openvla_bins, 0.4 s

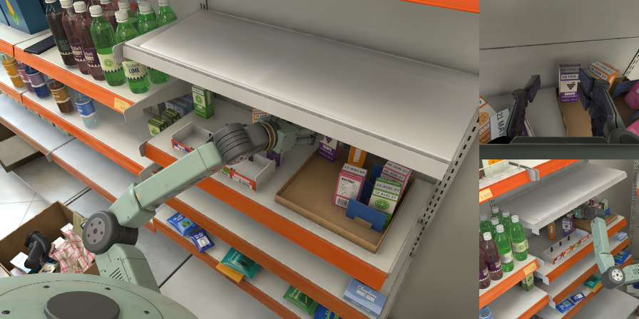R 174 -86 880, 76 -22 62, 63 50 -59, 62. Base. Camera 1417, -4 -75 -67

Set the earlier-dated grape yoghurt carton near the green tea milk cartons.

145 134 129 128 121 123 132 128 128 128
